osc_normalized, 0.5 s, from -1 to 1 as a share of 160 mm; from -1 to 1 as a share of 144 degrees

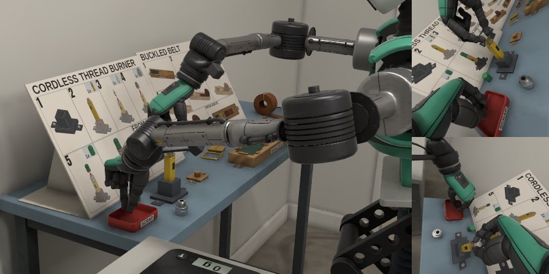R 524 137 128, -7 -5 -100, 80 59 -9, 3, tips 14 36 124, 24 55 125, 6 53 125, -10 43 56, -22 42 51. L 553 284 40, 15 -4 -99, -62 77 -12, 1, tips 15 -36 124, 23 -56 126, 6 -48 125, -10 -43 56, -22 -41 51. Camera 92 1262 530, 28 -91 -31, -95 -31 3

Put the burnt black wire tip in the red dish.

[0.000, 0.000, 0.000, 0.000, 0.000, 0.000, 1.00, 0.003, 0.016, -0.004, -0.004, -0.013, -0.002, 0.001, -0.008, -0.006, 0.000, 0.000, 0.000, 0.000, 0.000, 0.000, 0.000, 0.001, -0.052, 0.000, 0.000, 0.000, 1.00, 0.000, 0.000, 0.000, 0.000, 0.000, 0.000, 0.000, 0.000, 0.000, 0.000, 0.000, 0.000, 0.000, 0.000, 0.000]
